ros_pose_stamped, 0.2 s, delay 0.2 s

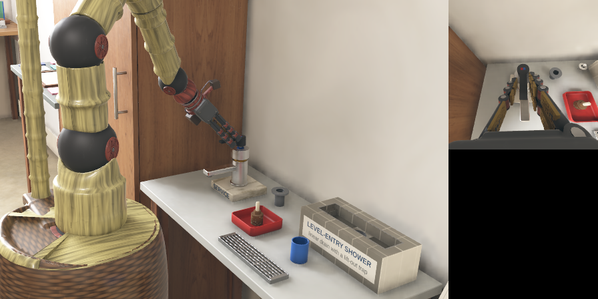R 571 270 188, 70 0 -72, 0 -100 0, 28. Base. Camera -379 -1190 810, 50 79 -36, 85 -53 3
pose: {position: {x: 0.5712, y: 0.2700, z: 0.1879}, orientation: {x: 0.926, y: 0.000, z: 0.377, w: 0.000}}
gripper: {position: 0.0280}
base: {forward: 0.0000, left: 0.0000, turn_left: 0.000}

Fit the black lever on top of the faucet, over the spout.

pose: {position: {x: 0.5599, y: 0.2697, z: 0.2103}, orientation: {x: 0.926, y: 0.000, z: 0.377, w: 0.001}}
base: {forward: 0.0000, left: -0.0002, turn_left: 0.000}
